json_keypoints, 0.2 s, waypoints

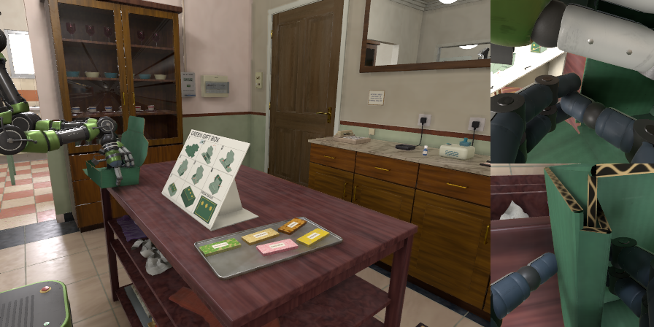R 485 -115 33, 7 23 -97, -13 97 22, 19, tips 0 -18 142, 12 18 145, -12 17 145. L 547 -110 98, 26 -85 -47, -12 45 -88, 0, tips 0 0 137, 12 -2 147, -12 -2 147. Base. Camera 252 -1503 431, 54 81 -24, 84 -55 1
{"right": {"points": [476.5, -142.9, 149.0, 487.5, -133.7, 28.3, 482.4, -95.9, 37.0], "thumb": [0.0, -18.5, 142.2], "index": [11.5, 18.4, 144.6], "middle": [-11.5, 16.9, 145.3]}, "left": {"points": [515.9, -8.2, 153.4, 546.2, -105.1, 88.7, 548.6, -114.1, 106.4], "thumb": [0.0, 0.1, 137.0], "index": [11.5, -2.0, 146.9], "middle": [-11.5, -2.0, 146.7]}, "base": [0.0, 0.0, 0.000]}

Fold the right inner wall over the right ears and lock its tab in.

{"right": {"points": [474.4, -146.1, 146.1, 485.7, -127.4, 27.5, 482.4, -103.5, 33.6], "thumb": [0.0, -6.3, 139.0], "index": [11.5, 6.4, 141.1], "middle": [-11.5, 1.9, 139.9]}, "left": {"points": [515.8, -7.5, 154.1, 545.9, -104.3, 89.0, 548.5, -113.6, 107.4], "thumb": [0.0, 7.4, 140.8], "index": [11.5, -6.1, 148.5], "middle": [-11.5, -5.4, 148.2]}, "base": [0.1, -0.3, 0.001]}
